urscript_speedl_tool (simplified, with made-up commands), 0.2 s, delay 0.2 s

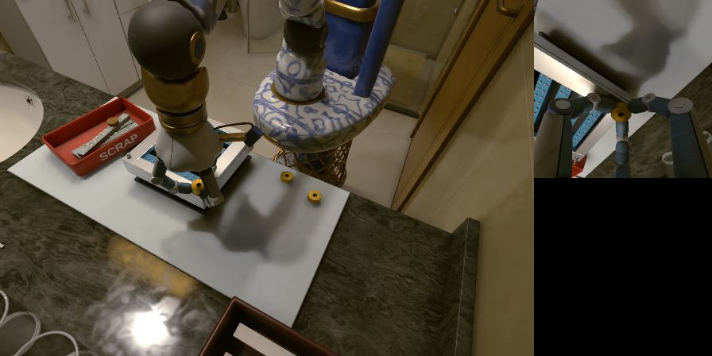R -97 400 302, -1 100 0, -37 -1 -93, 21, tips 0 -21 132, 16 7 132, -15 7 132. Camera 481, 3 77 64, 100 -4 0

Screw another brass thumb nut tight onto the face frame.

speedl(in_tool([-0.006, -0.006, 0.000, 0.04, -0.01, 2.09]), a=5)
rq_move(244)
set_thumb([0.000, 0.000, 0.000])
set_index([0.000, 0.000, 0.000])
set_middle([0.000, 0.000, 0.000])
